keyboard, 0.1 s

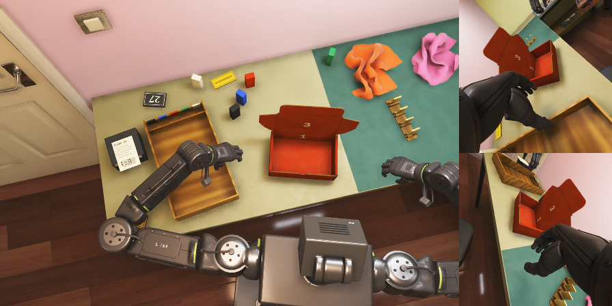R 454 1276 327, 0 100 0, -81 0 58, 29, tips 12 19 104, 17 60 105, 4 60 105, -10 60 102, -23 62 92. L -63 1276 381, 0 100 0, -91 0 -41, 64, tips 12 -1 105, 17 -78 105, 3 -77 106, -11 -78 102, -23 -78 91. Base. Camera 1448, -4 95 31, 100 5 0

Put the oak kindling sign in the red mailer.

R> x1 L> x5 thumb 0 3 -1 index -2 -2 0 middle 1 14 -15 ring 1 19 -13 little 2 19 -4
